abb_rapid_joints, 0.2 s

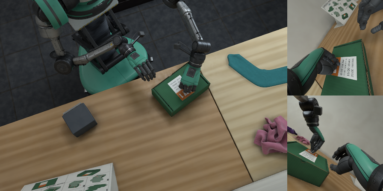R joints 32 18 -51 120 -43 -68 61, 553 -11 937, 77 0 -64, 64 -2 77, 21, tips 15 29 125, 21 65 125, 4 65 125, -12 65 121, -27 67 109. L joints 79 23 -53 57 86 -65 -40, 682 82 894, 6 -13 -99, -48 86 -14, 0, tips 13 -51 120, 25 -50 124, 2 -51 126, -12 -51 121, -27 -53 109. Torso joints 200. Base. Camera 1012 -330 2180, -30 17 -94, 62 79 -5
T_ROB_R: MoveAbsJ [32.2,18.1,-51.4,119.9,-43.4,-67.8,61.0], vmax, fine, tool0;
T_ROB_R: g_MoveTo 21.0;
T_ROB_R: Set_thumb [15.2,28.9,124.8];
T_ROB_R: Set_index [20.6,64.8,125.0];
T_ROB_R: Set_middle [4.2,64.9,125.0];
T_ROB_R: Set_ring [-12.3,65.4,121.5];
T_ROB_R: Set_little [-27.2,67.2,108.9];
T_ROB_L: MoveAbsJ [78.5,23.2,-53.3,56.9,86.2,-64.8,-40.4], vmax, fine, tool0;
T_ROB_L: g_MoveTo 0.0;
T_ROB_L: Set_thumb [13.4,-51.1,119.9];
T_ROB_L: Set_index [25.2,-49.7,124.4];
T_ROB_L: Set_middle [2.0,-51.4,126.0];
T_ROB_L: Set_ring [-12.4,-50.8,121.4];
T_ROB_L: Set_little [-27.3,-53.1,109.5];
Set_torso [200.3];
Set_base [0.0,0.0,0.0];

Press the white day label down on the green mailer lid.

T_ROB_R: MoveAbsJ [32.2,18.0,-51.5,119.8,-43.5,-67.8,61.1], vmax, fine, tool0;
T_ROB_R: g_MoveTo 20.6;
T_ROB_R: Set_thumb [15.3,28.2,124.5];
T_ROB_R: Set_index [20.6,64.9,125.0];
T_ROB_R: Set_middle [4.3,64.1,125.2];
T_ROB_R: Set_ring [-12.1,65.7,121.6];
T_ROB_R: Set_little [-27.8,67.0,109.0];
T_ROB_L: MoveAbsJ [79.9,19.1,-52.8,48.3,86.4,-63.9,-45.5], vmax, fine, tool0;
T_ROB_L: g_MoveTo 0.3;
T_ROB_L: Set_thumb [10.7,-42.6,122.9];
T_ROB_L: Set_index [25.6,-51.0,125.1];
T_ROB_L: Set_middle [2.2,-52.1,126.0];
T_ROB_L: Set_ring [-12.4,-51.9,121.4];
T_ROB_L: Set_little [-27.4,-53.0,109.5];
Set_base [0.0,-0.1,0.0];
